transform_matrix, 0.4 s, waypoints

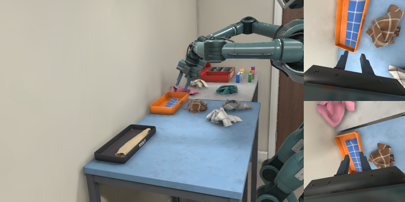R 599 -184 154, 40 2 -91, -92 2 -40, 30. L 583 11 152, 42 0 -91, -91 2 -42, 37. Base. Camera 124 1398 499, 40 -87 -28, -92 -40 -7
right matrix: -0.005 -0.915 0.403 0.599 -1.000 0.016 0.023 -0.184 -0.028 -0.403 -0.915 0.154; gripper: 0.030
left matrix: -0.016 -0.906 0.423 0.583 -1.000 0.020 0.003 0.011 -0.011 -0.423 -0.906 0.152; gripper: 0.037
base: 0.000 0.000 0.000

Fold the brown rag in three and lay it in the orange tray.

right matrix: 0.070 -0.943 0.326 0.575 -0.959 0.026 0.281 -0.207 -0.274 -0.333 -0.902 0.168
left matrix: -0.040 -0.934 0.355 0.563 -0.999 0.044 0.004 -0.008 -0.019 -0.354 -0.935 0.144
